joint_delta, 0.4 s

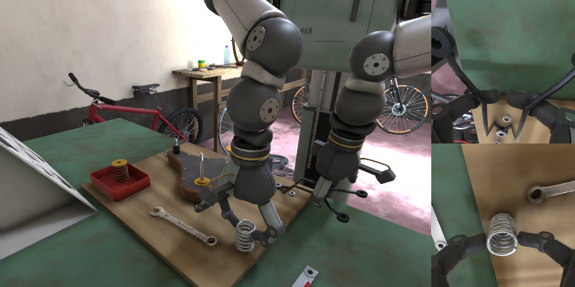R joints 93 -13 -123 52 -64 22 -106, 594 65 46, 0 0 -100, -9 -100 0, 32, tips 0 -27 129, 23 100 131, 0 23 131, -23 102 129. L joints 87 39 -111 119 -65 -5 -17, 384 135 31, -11 -13 -98, 99 -9 -10, 6, tips 0 13 129, 23 -102 129, 0 -11 130, -23 -102 129. Torso joints 763. Base. Camera 891 248 368, -70 -59 -40, -65 76 0

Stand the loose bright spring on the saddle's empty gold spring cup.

R525510515524485505506483t500506498i500491507m500491496r500491507 L500500500501500500500499t500500500i500500500m500501500r500499500 B500500500
